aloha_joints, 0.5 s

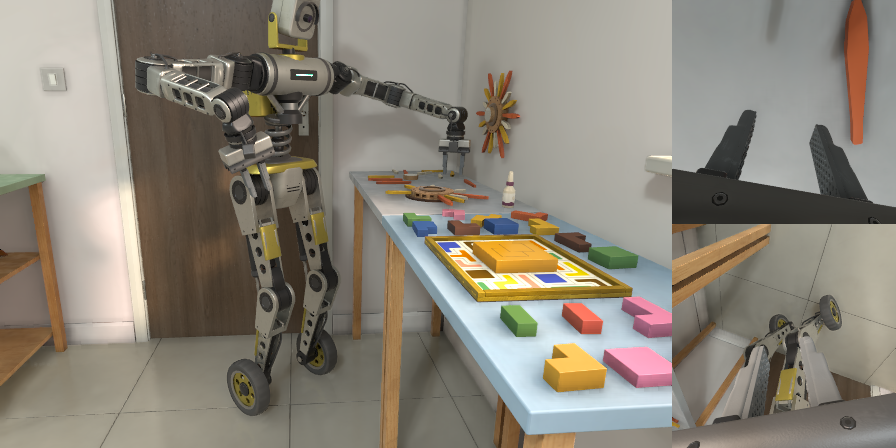R joints 70 80 -83 88 -69 79 20, 382 -410 941, -8 39 -92, -30 -89 -35, 28. L joints 32 77 -45 84 -100 77 -66, 383 514 881, 0 0 -100, 94 35 -1, 48. Torso joints 467. Base. Camera 1255 -1100 1145, -65 71 -26, 74 67 0
[0.551, 1.345, -0.777, 1.461, -1.738, 1.344, -1.159, 0.44, 1.225, 1.396, -1.456, 1.535, -1.205, 1.385, 0.344, 0.25, 0.467, 0.000, 0.000, 0.000]

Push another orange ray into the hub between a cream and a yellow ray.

[0.630, 1.246, -0.753, 1.085, -1.757, 1.371, -1.117, 0.44, 1.225, 1.396, -1.456, 1.536, -1.205, 1.385, 0.344, 0.25, 0.467, 0.000, 0.000, 0.000]
